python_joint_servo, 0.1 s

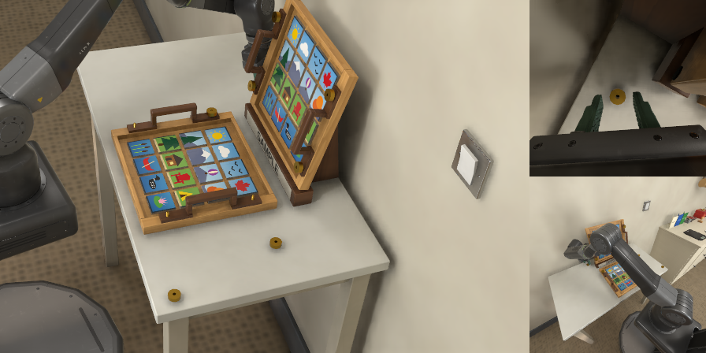R joints -15 65 51 -17 63 90, 754 60 861, 10 -24 -97, -93 -38 0, 42. Torso joints 455. Base. Camera -175 -1270 2019, 43 60 -67, 85 -52 8
arm.servo_j([-0.259, 1.135, 0.892, -0.292, 1.099, 1.571])
arm.gripper.move(0.042)
torso.move(0.455)
base.move(0.000, 0.000, 0.000)

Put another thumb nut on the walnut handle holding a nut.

arm.servo_j([-0.258, 1.152, 0.898, -0.295, 1.078, 1.577])
